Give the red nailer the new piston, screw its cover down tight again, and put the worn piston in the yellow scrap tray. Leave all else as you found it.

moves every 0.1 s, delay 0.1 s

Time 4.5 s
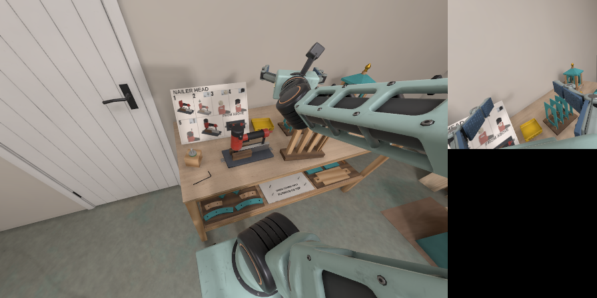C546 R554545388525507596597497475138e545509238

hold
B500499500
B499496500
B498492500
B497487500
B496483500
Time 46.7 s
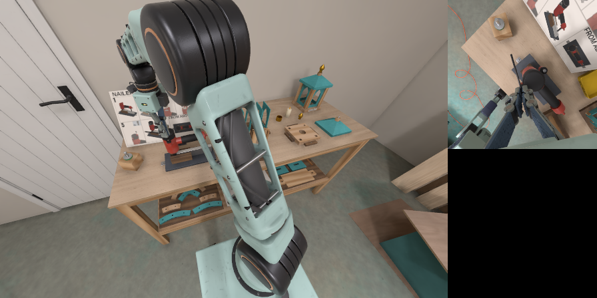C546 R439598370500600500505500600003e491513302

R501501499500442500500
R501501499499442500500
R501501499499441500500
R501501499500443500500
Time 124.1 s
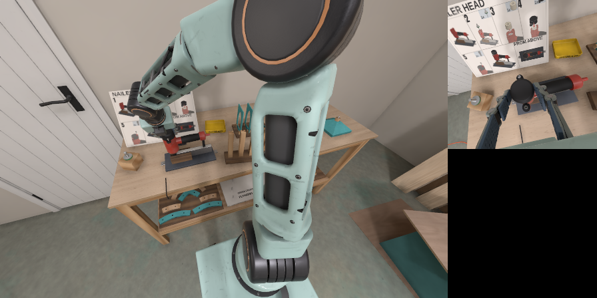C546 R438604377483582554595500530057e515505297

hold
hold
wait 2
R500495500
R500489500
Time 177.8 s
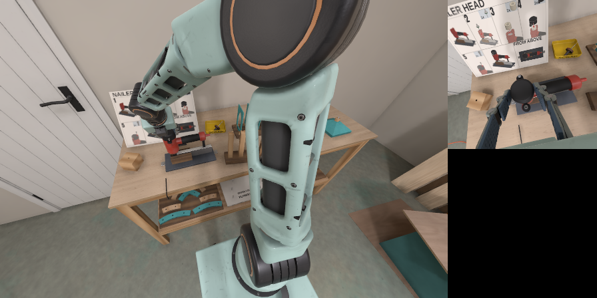C546 R439604377483582554595500530057e513504294

hold
hold
hold
hold
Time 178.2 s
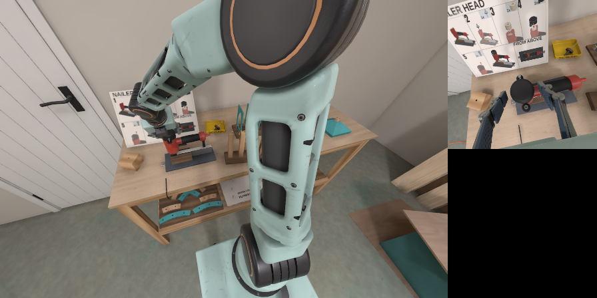C546 R439604377483582554595500530078e513504294

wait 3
R500500504496500499500
R498500510489500496500
R496501514483500495500
R495501515481500494500
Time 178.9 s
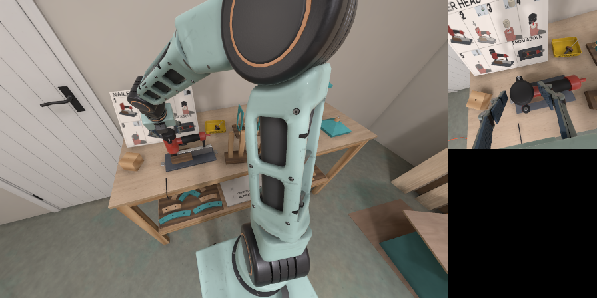C546 R438604379485587548595500530078e512506299

R495500515481500494500
R495500514481500494500
R495500514481501494500
R495500515482501494500
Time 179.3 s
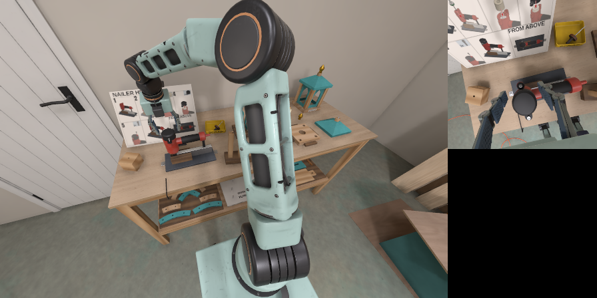C546 R436604385494598520595500530078e509517320

R496500512486500495500
R498501506493500498500
hold
R501499500
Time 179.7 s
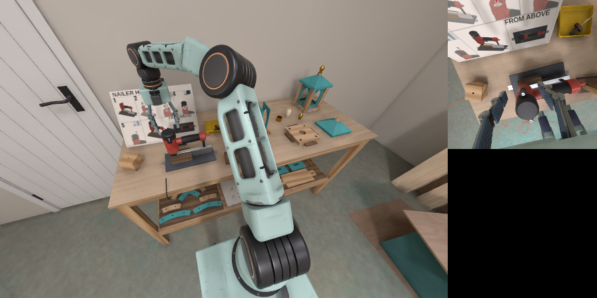C546 R435604390500600499595500530078e501531333

hold
hold
R501500499501501500460
R501500498501501500460
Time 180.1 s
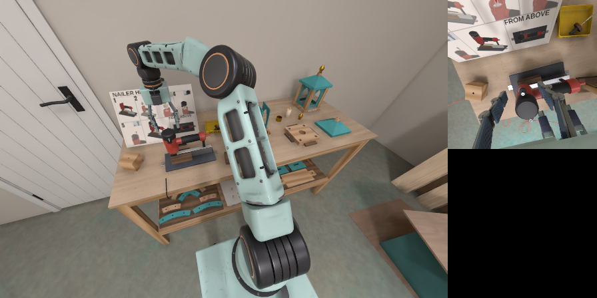C546 R435604390500600499596500530078e501530333

R501500499500500500460
R500500500500500500460
R500500500500500500460
R500499500500500500461
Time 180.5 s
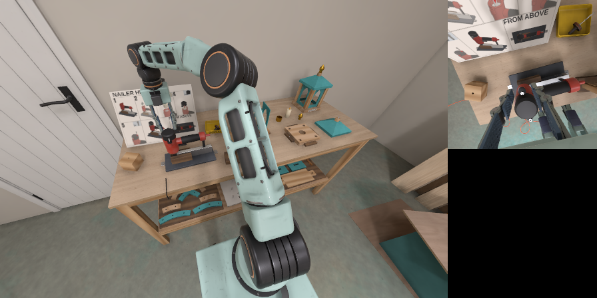C546 R435604390500600500596500529039e501530332

hold
hold
hold
hold
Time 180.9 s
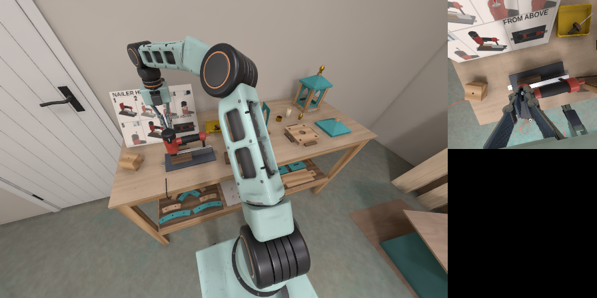C546 R435604390500600500596500529007e501530332

R499500500
R498500499
R498501499
hold
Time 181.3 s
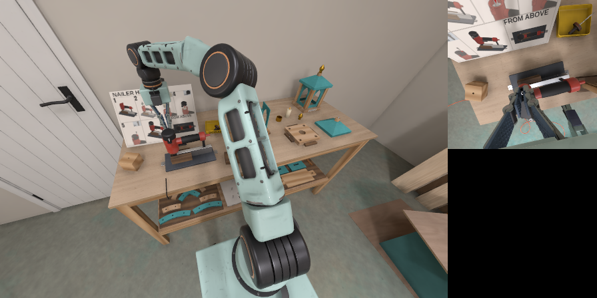C546 R435604389500600500596500529007e501530332

R500501500
R499500500
R498500500
hold
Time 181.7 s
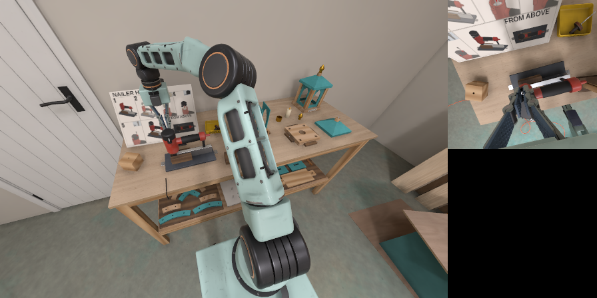C546 R434604389500600500596500529007e500530332

hold
R500500501
R501500501
R502500501
R501500500
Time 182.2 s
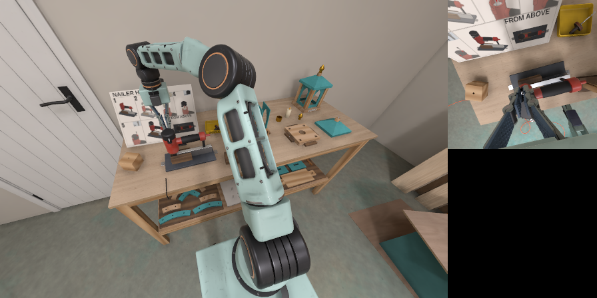C546 R434604389500600500596500529007e500530333

R500500500
R499500499
R498500498
R499500499
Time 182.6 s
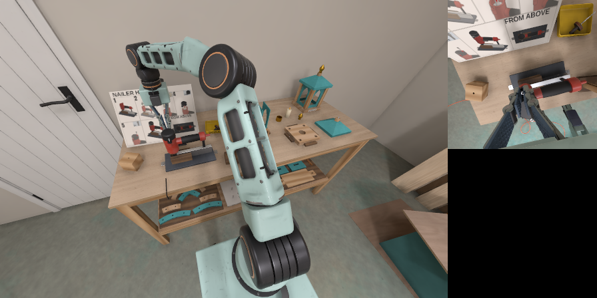C546 R434604389500600500596500529007e500530332

R500500500500500500500
R501500500
R502500500
R501501500
R500501500
hold
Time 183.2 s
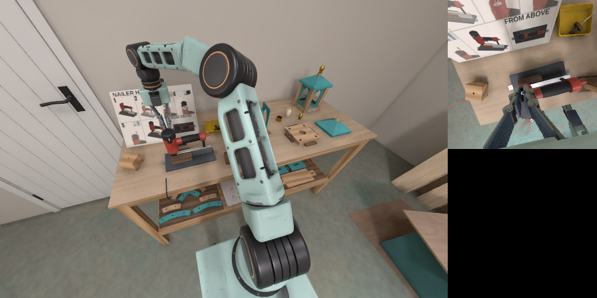C546 R434605389500600500596500529007e501530332

R500500500
hold
hold
R500500500500500500540
R500500500500500500540
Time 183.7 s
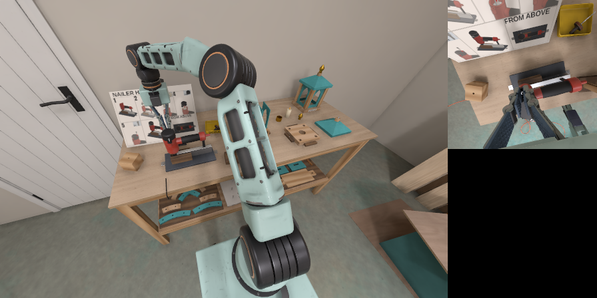C546 R434605389500600500596500529007e501530332

R500500500500500500540
R500501500500500500540
R500501500500500500540
R500500500500500500530
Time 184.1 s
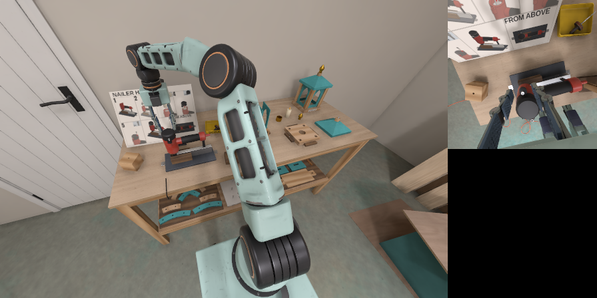C546 R434605389500600500596500529055e501530332

hold
hold
hold
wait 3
R503500493
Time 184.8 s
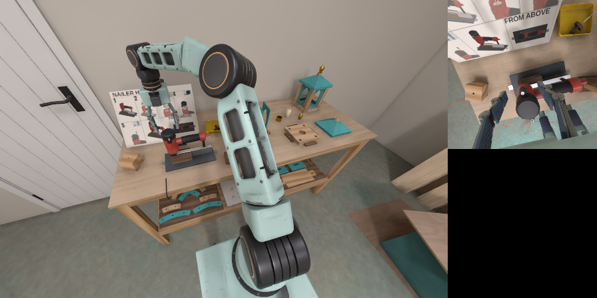C546 R434605389500600500596500529078e501530332

R507499481
R510498471
R511498468
R511499469
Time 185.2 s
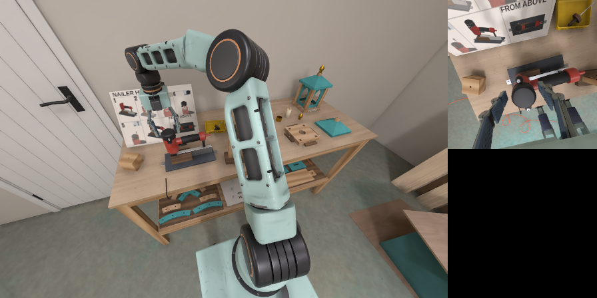C546 R437605382500600500596500529078e505524328

R511499470
R508499477
R504499489
hold
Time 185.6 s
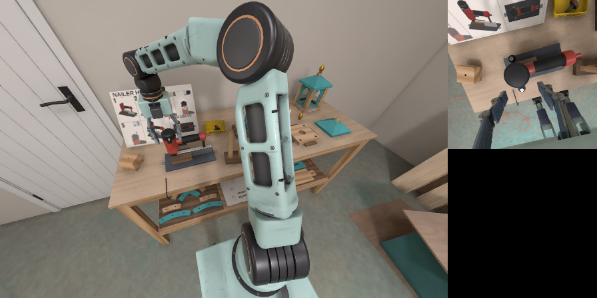C546 R441604369500600501596500529078e510516319

hold
hold
hold
R499500501500500499460
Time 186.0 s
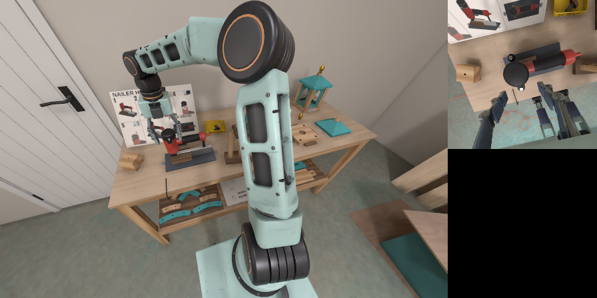C546 R441604369500600500596500529078e511516318

R499500502500500499460
R499500502500500500460
R500500501500500500460
R500500500500500500460
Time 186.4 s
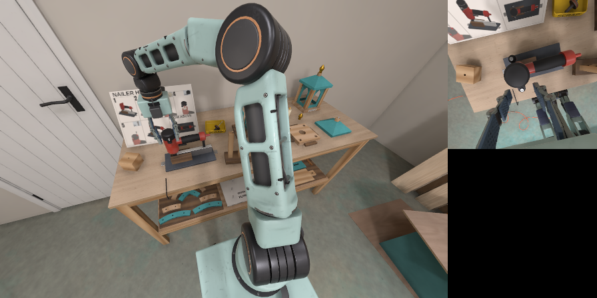C546 R441604370500600500596500529049e510516319

R500500500500500500460
R500500500500500500472
hold
hold
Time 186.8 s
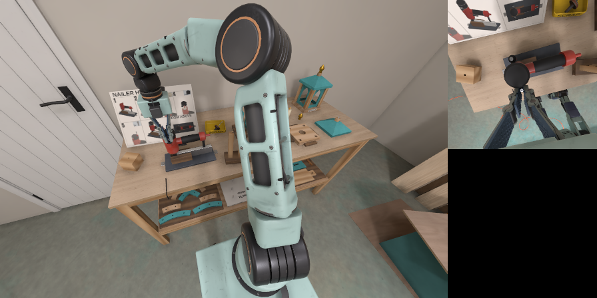C546 R441604370501600500596499529007e510516319

hold
hold
R499499499
R498500499
R498501499
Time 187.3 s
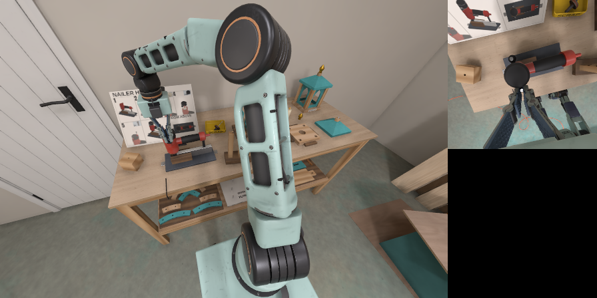C546 R441604369501600500596499529007e510516319

R499502500
R499501500
R498500499
R498499499
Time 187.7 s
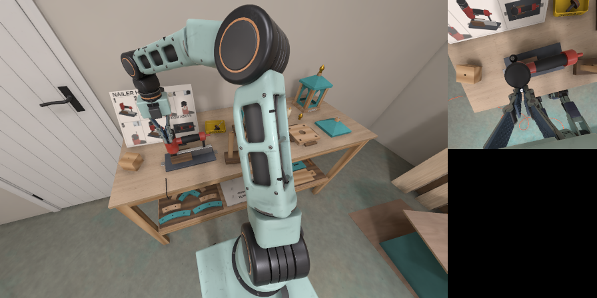C546 R440605369501600500596499529007e509517319

R499499500
R500499500
R501499501
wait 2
R500499499
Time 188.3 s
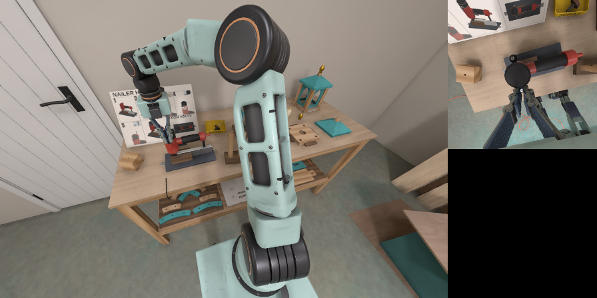C546 R440605369501600500596499529007e510517319

R499499499
R498500498
hold
R500500499
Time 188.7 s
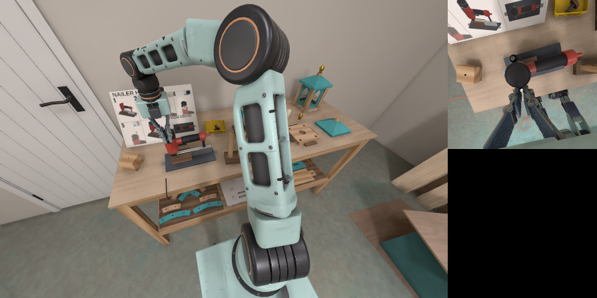C546 R440604369501600500596499529007e509517319

R502500499
R502500500
R501501500
R500502500
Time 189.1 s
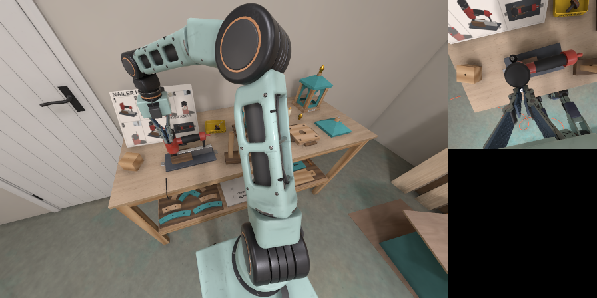C546 R440604369500600500596500529007e510516319

R499501500
hold
hold
R500500500500500500523
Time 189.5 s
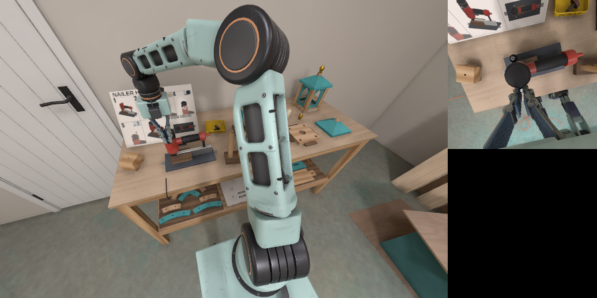C546 R440605369501600500596499529007e509517319

hold
hold
hold
hold
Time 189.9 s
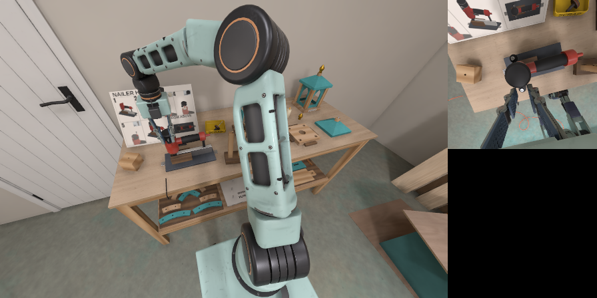C546 R440605369501600500596499529030e509517319

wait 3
R500499500
R500491500
R500483497
R498482480
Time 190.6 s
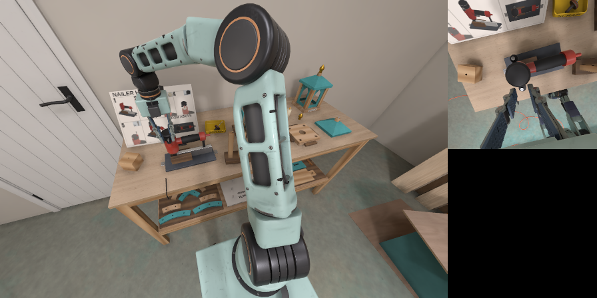C546 R440602369501600500596499529030e509516319

R496486461
R494492449
R494500444
R495514445
